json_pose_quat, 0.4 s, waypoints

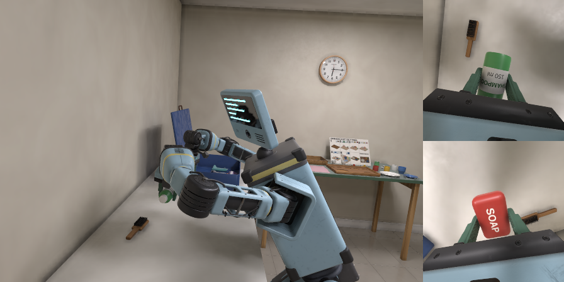R 481 -189 231, 0 0 -100, 17 98 0, 60. L 502 129 244, 19 -38 -91, -98 -1 -20, 49. Base. Camera 165 1254 662, 15 -98 -16, -98 -16 6
{"right": {"position": [0.481, -0.189, 0.231], "rotation": [0.001, -0.087, -0.996, 0.000], "gripper": 0.060}, "left": {"position": [0.502, 0.129, 0.244], "rotation": [0.067, 0.681, -0.700, 0.206], "gripper": 0.049}, "base": [0.000, 0.000, 0.000]}

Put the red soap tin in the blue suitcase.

{"right": {"position": [0.481, -0.190, 0.231], "gripper": 0.055}, "left": {"position": [0.502, 0.128, 0.245], "gripper": 0.044}, "base": [-0.001, -0.022, 0.000]}
